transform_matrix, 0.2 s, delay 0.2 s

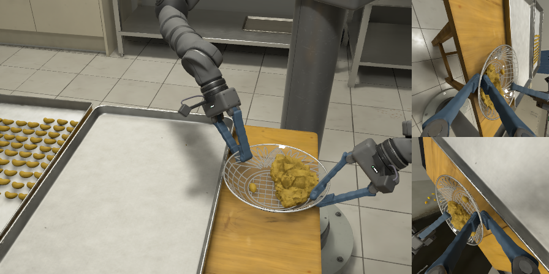R 491 133 38, 9 64 -76, -11 -76 -65, 2. L 488 340 38, 42 -56 -71, 9 -76 65, 2. Camera 1168 659 708, -59 -56 -58, -69 72 0
right matrix: 0.991 -0.105 0.088 0.491 -0.137 -0.756 0.640 0.133 -0.001 -0.646 -0.763 0.038; gripper: 0.002
left matrix: 0.902 0.095 0.421 0.488 0.340 -0.756 -0.559 0.340 0.265 0.647 -0.714 0.038; gripper: 0.002

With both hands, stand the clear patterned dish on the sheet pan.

right matrix: 0.991 -0.099 0.089 0.490 -0.133 -0.755 0.642 0.134 0.003 -0.648 -0.762 0.063; gripper: 0.000
left matrix: 0.902 0.098 0.420 0.488 0.343 -0.754 -0.561 0.339 0.261 0.650 -0.714 0.064; gripper: 0.000
